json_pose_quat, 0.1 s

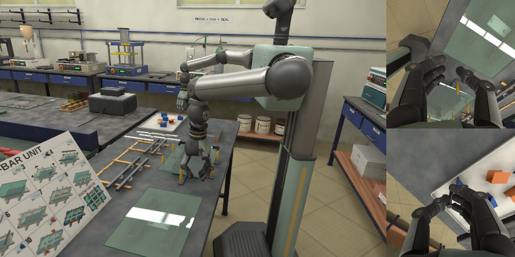R 500 -611 939, 3 3 -100, 69 72 4, 3, tips 0 -10 144, 23 6 146, 0 10 147, -23 7 146. L 409 375 990, -1 1 -100, 98 18 -1, 20, tips 0 20 144, 23 -18 146, 0 -18 146, -23 -19 146. Base. Camera 431 1127 1456, 0 -93 -36, -100 -1 3
{"right": {"position": [0.500, -0.611, 0.939], "rotation": [0.006, 0.373, 0.927, 0.021], "gripper": 0.003, "thumb": [0.000, -0.010, 0.144], "index": [0.023, 0.006, 0.146], "middle": [0.000, 0.010, 0.147], "ring": [-0.023, 0.007, 0.146]}, "left": {"position": [0.409, 0.375, 0.990], "rotation": [0.005, -0.640, -0.769, -0.001], "gripper": 0.020, "thumb": [0.000, 0.020, 0.144], "index": [0.023, -0.018, 0.146], "middle": [0.000, -0.018, 0.146], "ring": [-0.023, -0.019, 0.146]}, "base": [0.000, 0.000, 0.000]}

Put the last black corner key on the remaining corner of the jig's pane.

{"right": {"position": [0.500, -0.612, 0.938], "gripper": 0.000, "thumb": [0.000, -0.006, 0.143], "middle": [0.000, 0.003, 0.144], "ring": [-0.023, 0.005, 0.146]}, "left": {"position": [0.410, 0.374, 0.991], "rotation": [0.005, -0.640, -0.768, 0.000], "ring": [-0.023, -0.018, 0.146]}, "base": [0.004, 0.057, -0.080]}
